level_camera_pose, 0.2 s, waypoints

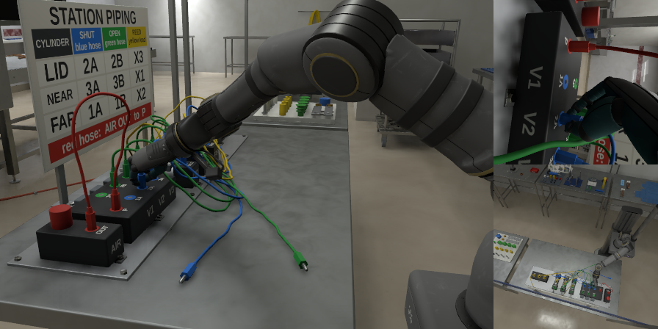R -199 291 781, -32 74 59, -91 -7 -40, 0, tips 8 31 104, 15 50 106, 5 38 53. Base. Camera 357, 0 31 95, 100 0 0
R450573445468574559409493460000t500500500i500500500m500500500 B500500500

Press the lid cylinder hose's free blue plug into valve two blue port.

R450568443469574560409494460004t500497499i500503499
